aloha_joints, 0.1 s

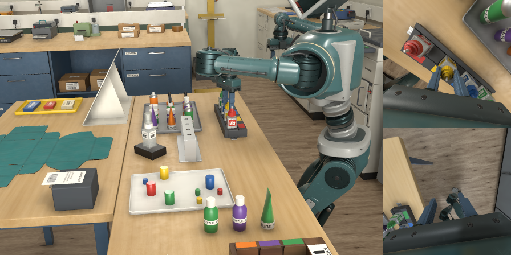R joints 131 95 -112 122 -83 107 -96, 308 -418 191, 0 0 -100, -82 -58 0, 52. L joints 95 16 -98 102 -87 83 -37, 398 2 94, 0 0 -100, 85 -53 0, 28. Torso joints 393. Base. Camera -236 1572 650, 43 -83 -36, -89 -45 -2
[1.650, 0.283, -1.708, 1.775, -1.518, 1.443, -0.641, 0.26, 2.279, 1.657, -1.956, 2.133, -1.443, 1.871, -1.678, 0.47, 0.393, 0.000, 0.000, 0.000]

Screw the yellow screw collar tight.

[1.646, 0.284, -1.704, 1.775, -1.521, 1.447, -0.797, 0.00, 2.279, 1.657, -1.956, 2.133, -1.443, 1.871, -1.678, 0.47, 0.393, 0.000, 0.000, 0.000]
